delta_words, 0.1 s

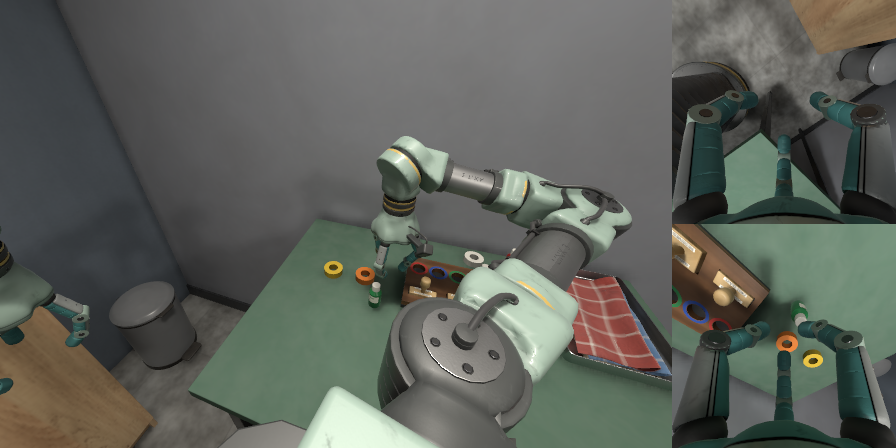R 121 407 428, 1 100 2, -99 1 12, 37, tips 0 -27 146, 23 13 147, -23 13 146. L -423 351 197, -20 98 -4, -88 -17 44, 67, tips 0 41 146, 36 -21 147, -36 -21 146. Base. Head -60 34. Camera 533, 0 57 82, 100 0 0

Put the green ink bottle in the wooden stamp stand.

R left 24 down 14 near 7 tipnear 1 ccw 8 tipleft 1 close 1t500500500i500500500m500500500 L right 0 tipaway 0 open 1t500501500i500500500m500500500 B500500500
